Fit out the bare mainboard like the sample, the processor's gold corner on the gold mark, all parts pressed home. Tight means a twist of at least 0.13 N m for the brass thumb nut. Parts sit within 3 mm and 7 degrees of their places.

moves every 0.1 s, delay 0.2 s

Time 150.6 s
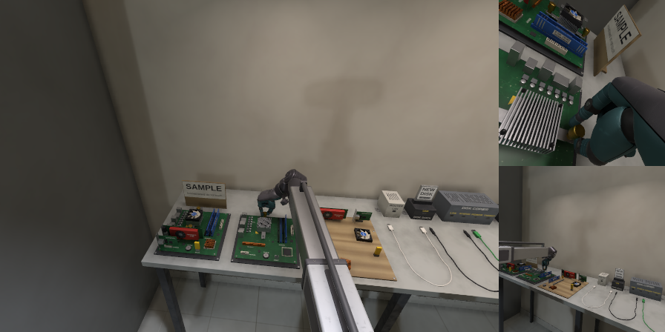C531 R516684454499600500408500539000t507537623i525557622m506536581r492530574l483531564e545633421

Rt514517493i496486495
Rt513518492i496484494
Rt512519491
Rt510520491
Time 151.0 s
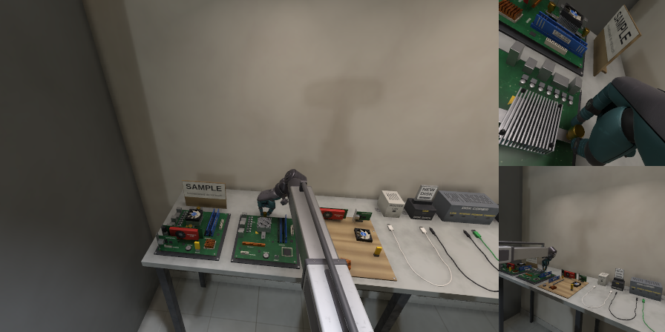C531 R517684454499600500408500539000t512536623i521561622m506535581r492530574l483531564e546633421

Ri499480493
Rt508521491
Rt503498499i497501500
Rt502496499i499504500
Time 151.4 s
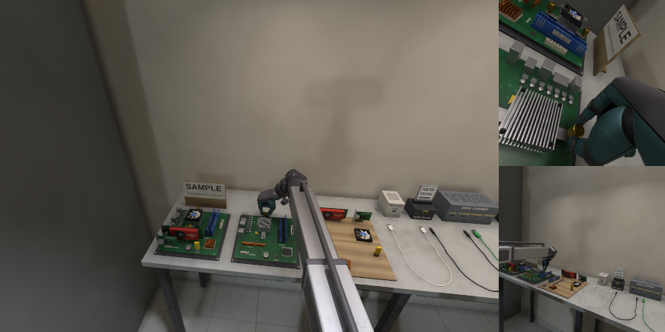C531 R516684454499600500408500539000t516535623i517562622m506535581r492530574l483531564e546633421

Rt500496499i500504500
Rt495498500i504502500
Rt489501500i509499500
Rt487504500i512496499
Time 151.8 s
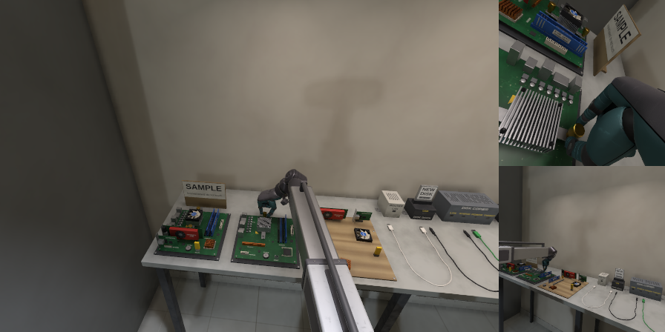C531 R517684454499600500408500539004t515531622i518566623m506535581r492530574l483531564e546633421

Rt490507500i509494500
Rt499509499i503492499
Rt508514498i496486497
Rt513518495i492482494
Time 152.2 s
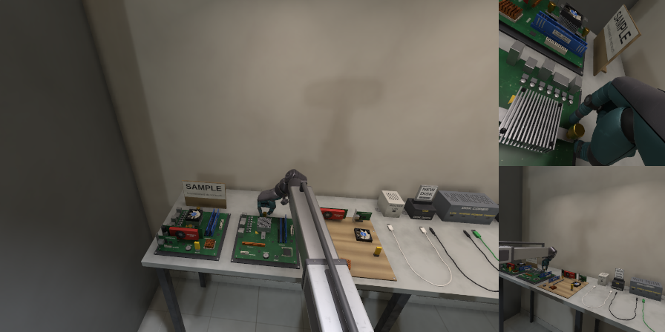C531 R516684454499600500408500539000t504536622i529560622m506535581r492530574l483531564e545633421

Rt514513496i493486495
Rt514513496
Rt514515495i496487496
Rt513516494i496485495
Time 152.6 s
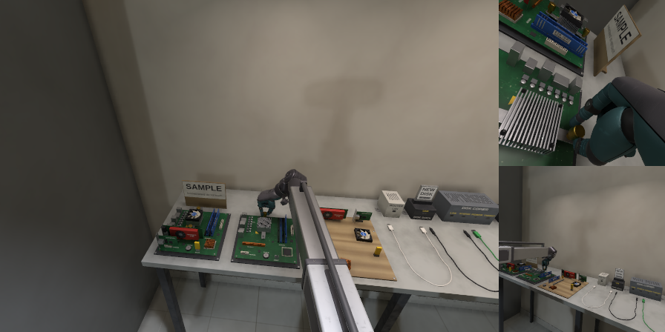C531 R516684454499600500408500539000t509537623i524558622m506535581r492530574l483531564e545633421

R501501500t512517492i496484494
Rt512518491i496483494
Rt511519491i496482494
Rt510520491
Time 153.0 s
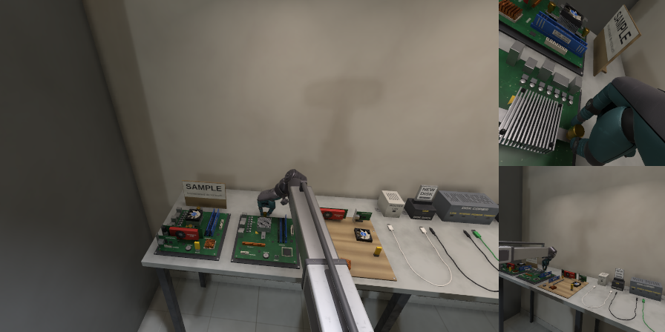C531 R517684454499600500408500539000t513536622i521561622m506535581r492530574l483531564e546633421

hold
Rt502500499i499501500
Rt501497499i499504500
Rt500496499i499505500
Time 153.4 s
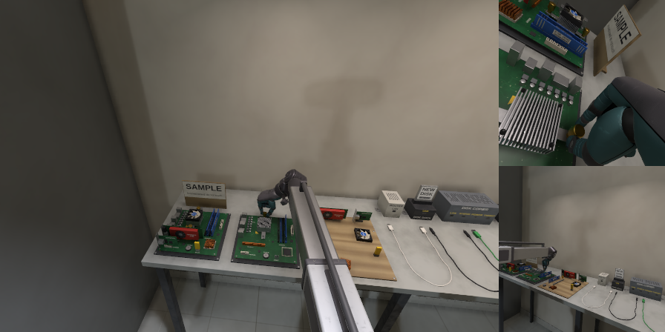C531 R516684454499600500408500539000t517534623i516562622m506535581r492530574l483531564e545633421

Rt497497500i502503500
Rt492500500i508500500
Rt488504500i512497500
Rt488506500i511495500
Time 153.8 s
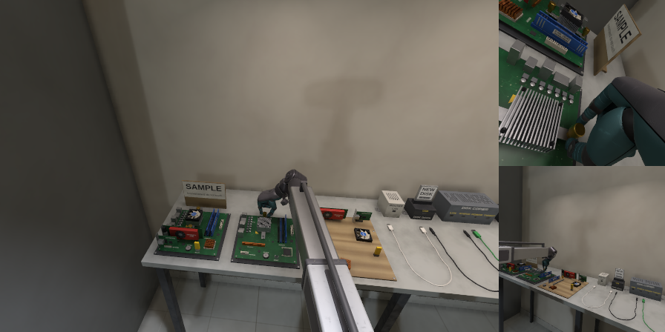C531 R517684454499600500408500539004t512531622i521565623m506535581r492530574l483531564e545633421

Rt495508500i505493499
Rt505512498i498488497
Rt512517496i493483495
Rt513519494i492483494
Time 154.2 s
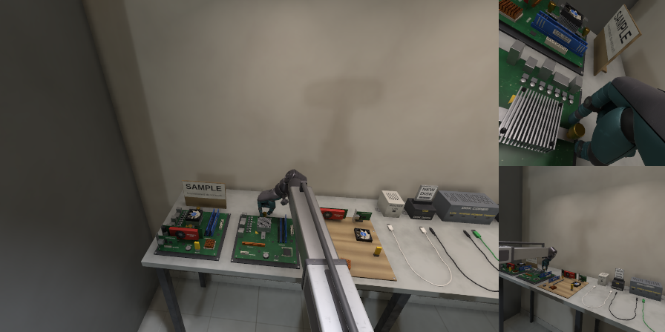C531 R516684454499600500408500539000t506538622i528557622m506536581r492530574l483531564e545633421

Rt514513496i494487495
Rt514514495
Rt514516494i497486495
Rt513517493i496484495
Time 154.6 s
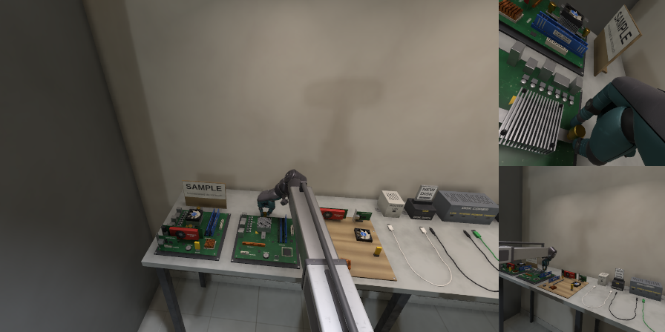C531 R516684454499600500408500539000t509537623i525559622m506535581r492530574l483531564e545633421

Rt512518492i495483494
Rt511518491i495481493
Rt511519490
Rt509521490
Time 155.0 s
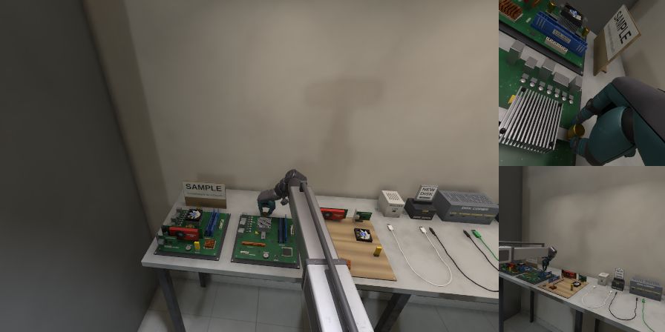C531 R516684454499600500408500539000t513535623i519561622m506535581r492530574l483531564e545633421

Ri503480494
Rt500498499i500502500
Rt499496499i499505500
Rt498496500i501504500
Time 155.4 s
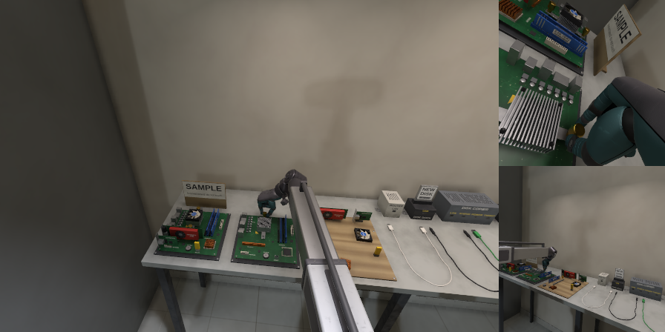C531 R516684454499600500408500539000t518534622i516562622m506535581r492530574l483531564e545633421

Rt493498500i505502500
Rt488502500i510499500
Rt487505500i512495500
Rt492507500i508493500
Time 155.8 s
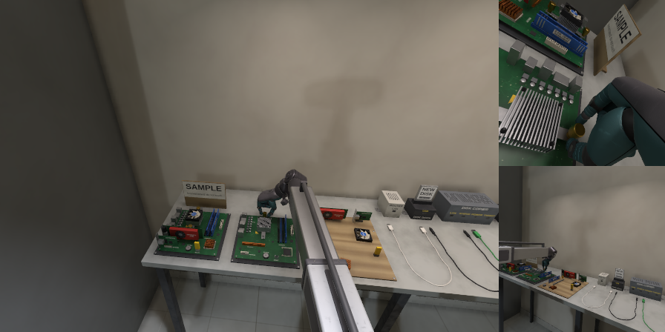C531 R516684454499600500408500539003t509532622i523565622m506535581r492530574l483531564e545633421

Rt501510499i501490499
Rt509515497i494485496
Rt513519495i492482494
Rt514513497i494487496
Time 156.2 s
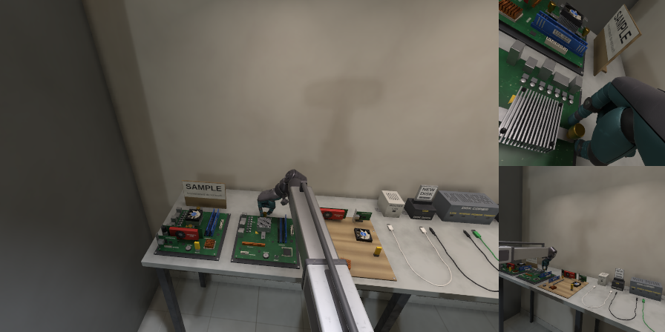C531 R516684454499600500408500539000t506538622i527557622m506536581r492530574l483531564e545633421

Rt514513496
Rt515515495
Rt514516493i495486495
Rt514517492i495485494
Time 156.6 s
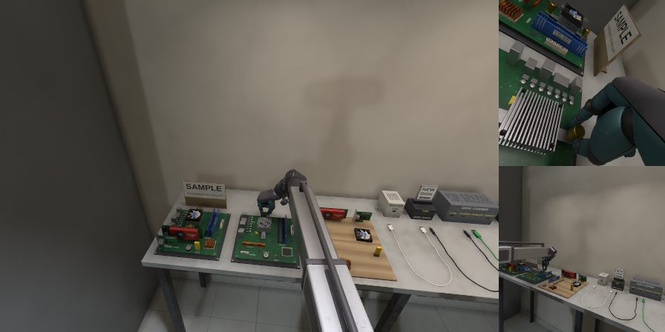C531 R516684454499600500408500539000t508537623i525557622m506535581r492530574l483531564e545633421

Rt514519491
Ri497482494
hold
hold
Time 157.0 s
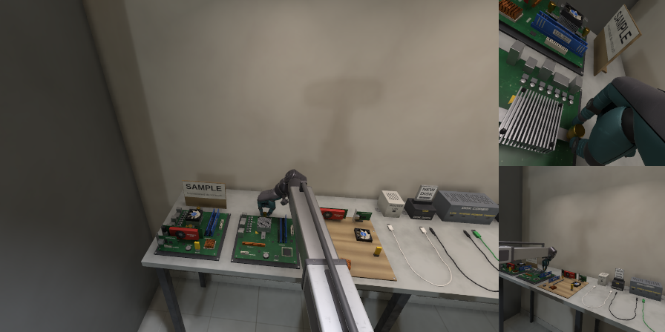C531 R516684454499600500408500539000t513535623i520561622m506535581r492530574l483531564e546633421

Rt502500499i498501500
Rt501497499i499504500
Rt500496499i499505500
Rt496498500i503503500
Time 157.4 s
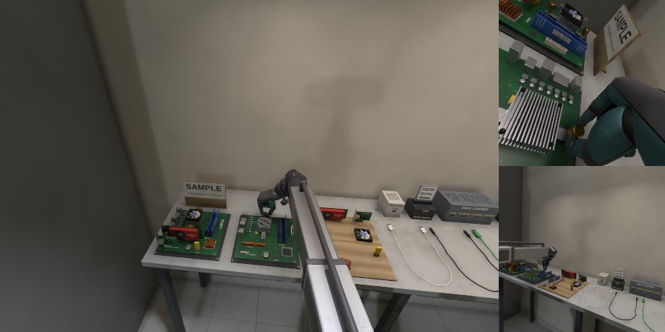C531 R517684454499600500408500539001t517533622i516564622m506535581r492530574l483531564e546633421

Rt491500500i509500500
Rt487504500i512496500
Rt489506500i511494500
Rt497509499i504492499
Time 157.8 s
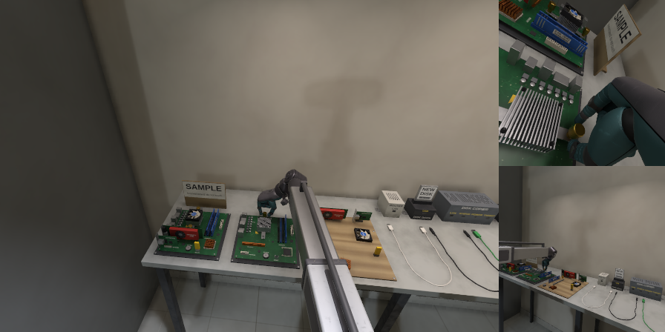C531 R516684454499600500408500539001t506533622i526564623m506535581r492530574l483531564e545633421

Rt506513498i496487497
Rt513518495i492483494
Rt515513497
Rt514513496i495487495
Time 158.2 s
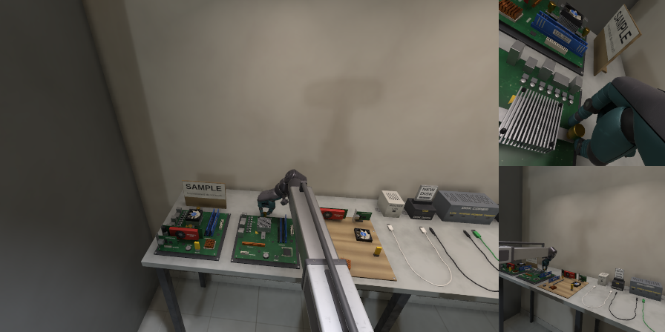C531 R516684454499600500408500539000t506538622i526557622m506536581r492530574l483531564e545633421

Rt514514495
Rt513515494i495485495
Rt513516493
Rt512517492i494482494
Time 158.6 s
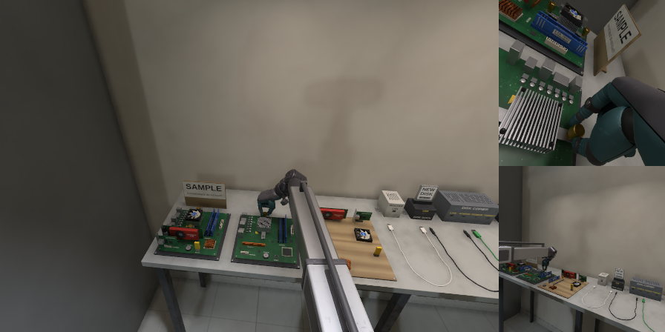C531 R516684454499600500408500539000t510537623i525559622m506535581r492530574l483531564e545633421

Rt512519491
hold
Ri501482494
Rt502502499i499502500
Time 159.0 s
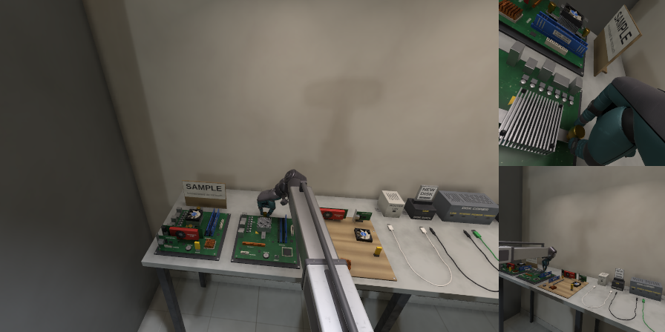C531 R516684454499600500408500539000t516534623i516560622m506535581r492530574l483531564e545633421

Rt501499499i499504500
Rt501497499i499505500
Rt499497499i502503500
Rt493499500i506501500
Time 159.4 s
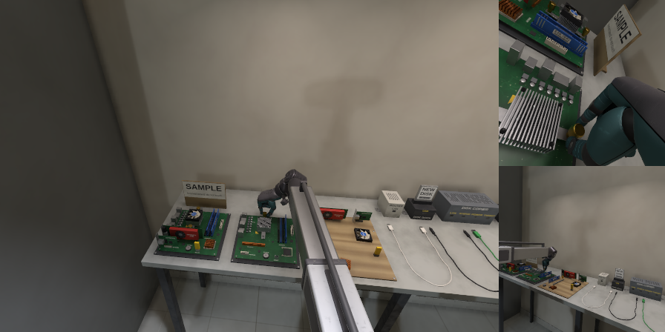C531 R517684454499600500408500539002t517532622i515565623m506535581r492530574l483531564e546633421

Rt488503500i511498500
Rt488506500i512495500
Rt493507499i507493499
Rt502511499i499489498
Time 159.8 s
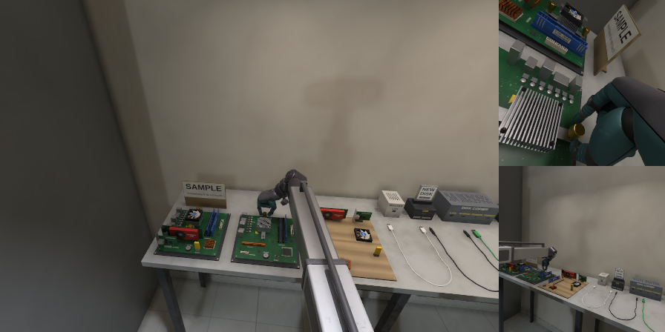C531 R516684454499600500408500539000t505535622i528563623m506535581r492530574l483531564e545633421

Rt510516496i493484495
Rt513518495i492482494
Rt514513497i494487496
Rt514513496
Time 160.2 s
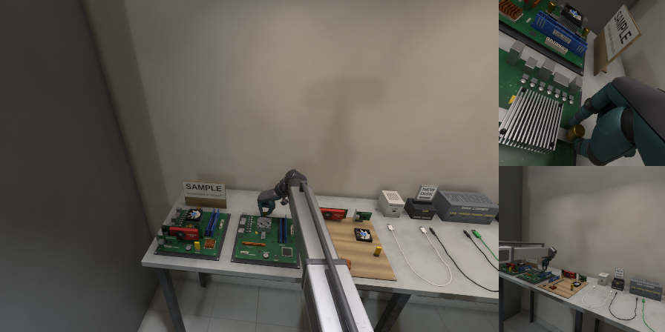C531 R516684454499600500408500539000t506538622i526557622m506536581r492530574l483531564e545633421

Rt514515494
Rt514517493i496486495
Rt514518492i496485494
Rt513519492i496483494
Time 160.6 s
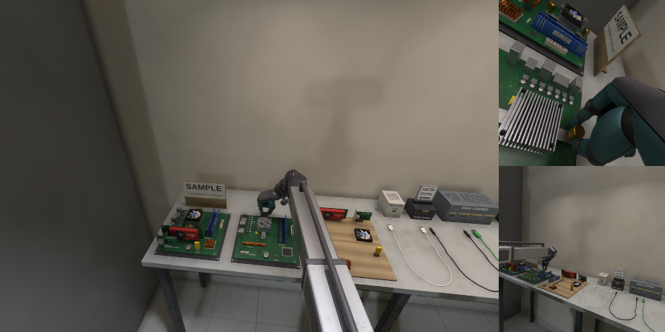C531 R516684454499600500408500539000t509536623i523558622m506535581r492530574l483531564e545633421

Rt512519491
Rt510520491
hold
Rt503499499i497502500
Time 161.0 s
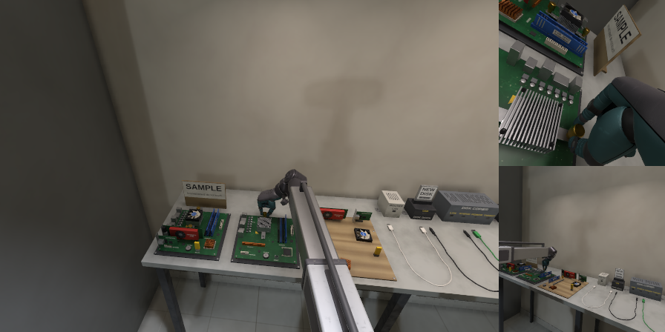C531 R516684454499600500408500539000t515535623i518561622m506535581r492530574l483531564e545633421

Rt503496499i497505500
Rt501496499
Rt496498500i504502500
Rt490501500i510499500
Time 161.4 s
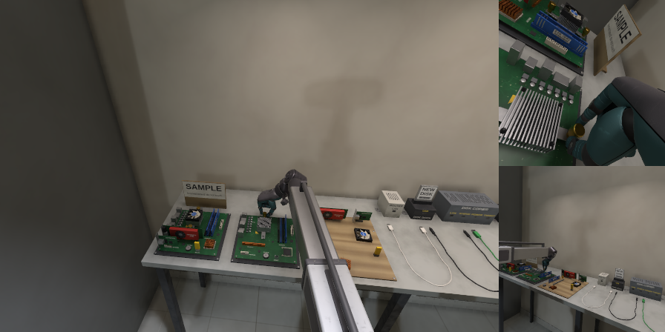C531 R517684454499600500408500539004t517531622i516565622m506535581r492530574l483531564e546633421

Rt487505500i512496500
Rt490507500i509494500
Rt498509499i502491499
Rt508514497i495486496
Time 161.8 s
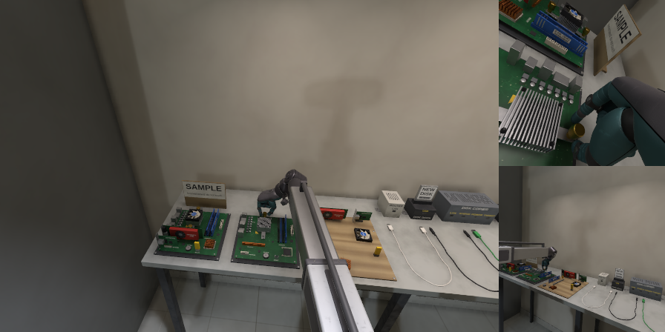C531 R516684454499600500408500539000t504535622i528562623m506535581r492530574l483531564e545633421

Rt513518495i492482494
Rt515513497i494487496
hold
Rt514514495i495487495
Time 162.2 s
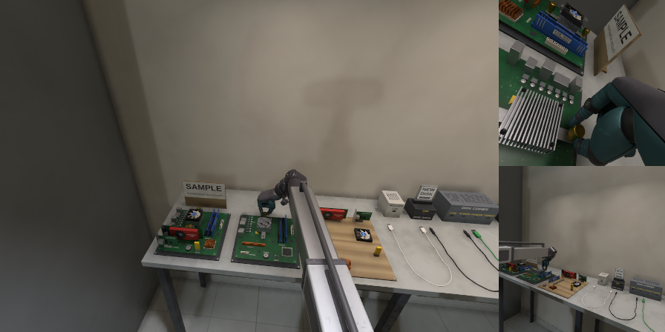C531 R516684454499600500408500539000t507537623i526557622m506536581r492530574l483531564e545633421

Rt514516494i495486495
Rt513517492i495484494
Rt512518492
Rt511519491i496481493
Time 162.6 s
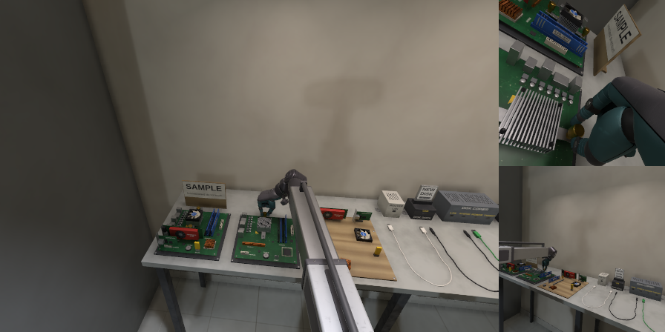C531 R516684454499600500408500539000t511536623i523560622m506535581r492530574l483531564e545633421

Rt510520491
hold
Rt502500499i498501500
Rt501497499i499503500
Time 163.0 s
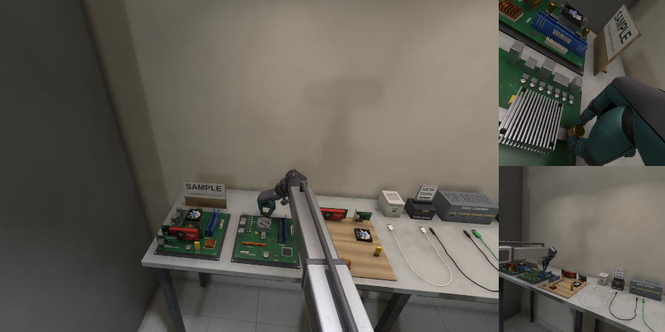C531 R516684454499600500408500539000t517535623i516562622m506535581r492530574l483531564e545633421

Rt500496499i499504500
Rt497497500i502503500
Rt492499500i508501500
Rt488503500i512497500
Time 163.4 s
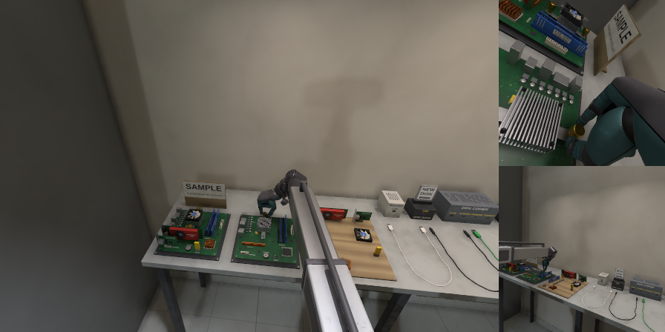C531 R516684454499600500408500539004t516531622i517566623m506535581r492530574l483531564e545633421

Rt488506500i511494500
Rt495508500i505492499
Rt504512498i497488497
Rt512517496i493483495
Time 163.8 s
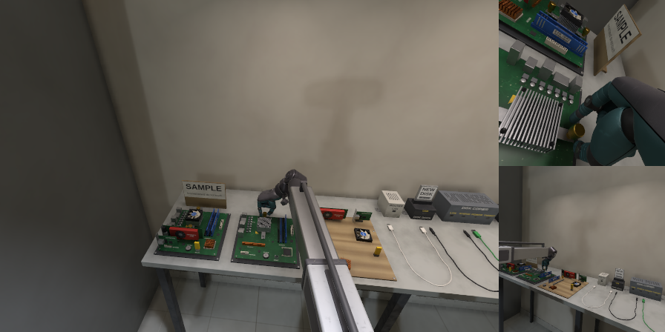C531 R516684454499600500408500539000t504536623i529559622m506535581r492530574l483531564e545633421

Rt513519494i493483493
Rt514513496i494487495
Rt514514495
Rt514515494i493486495
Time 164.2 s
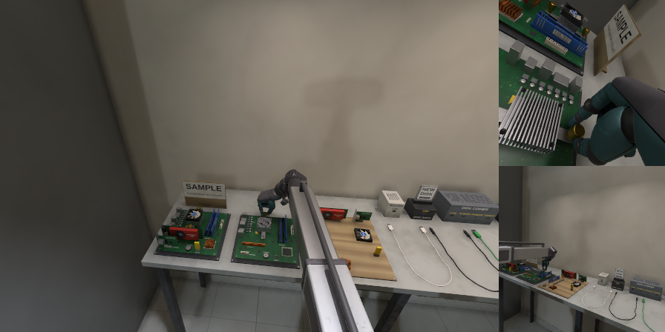C531 R516684454499600500408500539000t507538623i527556621m506536581r492530574l483531564e545633421

Rt513516493
Rt512518492
Rt511519491
Ri497481493
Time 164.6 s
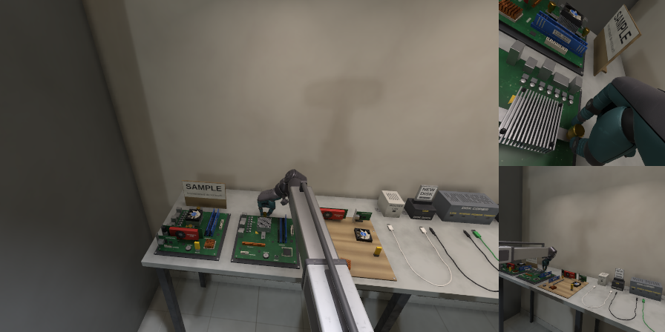C531 R516684454499600500408500539000t512536623i522560622m506535581r492530574l483531564e545633421

Rt509521490
hold
Rt501498499i500502500
Rt500495499i500505500
